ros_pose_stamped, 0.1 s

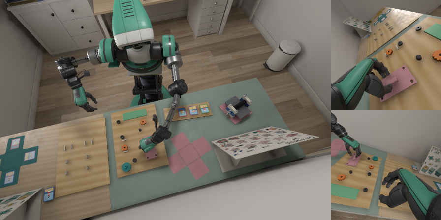R 467 -252 211, 0 31 -95, 100 0 0, 28, tips 15 25 125, 24 68 125, 6 68 125, -10 40 66, -21 39 59. L 681 46 64, -1 0 -100, -28 96 0, 27, tips 15 -26 124, 23 -68 125, 6 -67 125, -10 -40 66, -21 -39 60. Base. Camera 909 179 1021, -43 -2 -90, 3 100 -4
right_pose: {position: {x: 0.4672, y: -0.2524, z: 0.2109}, orientation: {x: -0.699, y: -0.698, z: -0.110, w: 0.113}}
right_gripper: {position: 0.0281}
right_thumb: {thumb_x: 0.0148, thumb_y: 0.0250, thumb_z: 0.1246}
right_index: {index_x: 0.0240, index_y: 0.0684, index_z: 0.1254}
right_middle: {middle_x: 0.0059, middle_y: 0.0677, middle_z: 0.1254}
right_ring: {ring_x: -0.0096, ring_y: 0.0401, ring_z: 0.0659}
right_little: {little_x: -0.0215, little_y: 0.0394, little_z: 0.0592}
left_pose: {position: {x: 0.6810, y: 0.0459, z: 0.0643}, orientation: {x: 0.140, y: -0.990, z: 0.000, w: 0.003}}
left_gripper: {position: 0.0267}
left_thumb: {thumb_x: 0.0152, thumb_y: -0.0260, thumb_z: 0.1243}
left_index: {index_x: 0.0235, index_y: -0.0678, index_z: 0.1255}
left_middle: {middle_x: 0.0062, middle_y: -0.0675, middle_z: 0.1253}
left_ring: {ring_x: -0.0098, ring_y: -0.0400, ring_z: 0.0664}
left_little: {little_x: -0.0215, little_y: -0.0392, little_z: 0.0598}
base: {forward: 0.0000, left: 0.0000, turn_left: 0.000}

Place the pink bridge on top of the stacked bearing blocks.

right_pose: {position: {x: 0.4672, y: -0.2522, z: 0.2110}, orientation: {x: -0.699, y: -0.698, z: -0.110, w: 0.113}}
right_gripper: {position: 0.0284}
right_thumb: {thumb_x: 0.0149, thumb_y: 0.0250, thumb_z: 0.1246}
right_ring: {ring_x: -0.0096, ring_y: 0.0400, ring_z: 0.0659}
right_little: {little_x: -0.0213, little_y: 0.0395, little_z: 0.0592}
left_pose: {position: {x: 0.6822, y: 0.0470, z: 0.0432}, orientation: {x: 0.143, y: -0.990, z: 0.002, w: 0.001}}
left_gripper: {position: 0.0269}
left_thumb: {thumb_x: 0.0148, thumb_y: -0.0252, thumb_z: 0.1243}
left_index: {index_x: 0.0237, index_y: -0.0676, index_z: 0.1256}
left_middle: {middle_x: 0.0062, middle_y: -0.0677, middle_z: 0.1254}
left_ring: {ring_x: -0.0099, ring_y: -0.0408, ring_z: 0.0658}
left_little: {little_x: -0.0211, little_y: -0.0385, little_z: 0.0593}
base: {forward: 0.0000, left: 0.0001, turn_left: 0.000}
